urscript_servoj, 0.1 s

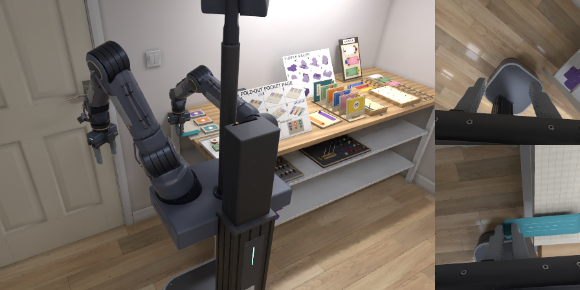R joints -23 79 -39 55 22 57 1, 629 -108 32, 0 0 -100, -3 -100 0, 11. L joints -12 8 -31 122 -21 46 28, 332 326 201, 0 0 -100, 54 -84 0, 65. Torso joints 571. Base. Camera -818 495 945, 73 -42 -53, -49 -87 2
servoj([-0.3963, 1.3741, -0.6752, 0.9526, 0.3809, 0.9865, 0.0167]) # right
rq_move(229) # right
servoj([-0.2055, 0.1324, -0.5334, 2.1368, -0.3706, 0.8105, 0.4963]) # left
rq_move(103) # left
set_torso([0.571])
set_base([0.000, 0.000, 0.0000])

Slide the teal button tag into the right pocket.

servoj([-0.3863, 1.3796, -0.6741, 0.9434, 0.3800, 0.9869, 0.0126]) # right
rq_move(238) # right
